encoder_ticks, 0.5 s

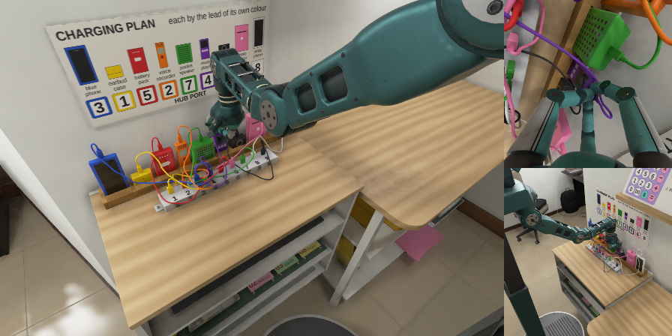R joints 4 42 55 -1 -104 -4, 658 -35 108, 53 -1 -85, 85 1 53, 2, tips 0 2 144, 11 6 151, -11 6 151. Torso joints 765. Base. Camera 10 283 592, 61 -42 -67, -55 -83 1
2089,2522,2669,2033,863,2003,2,0,2,144,11,6,151,-11,6,151,765,0,0,2048

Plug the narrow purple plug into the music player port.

2088,2525,2660,2033,861,2004,28,0,-21,153,21,12,154,-20,11,153,765,0,0,2048
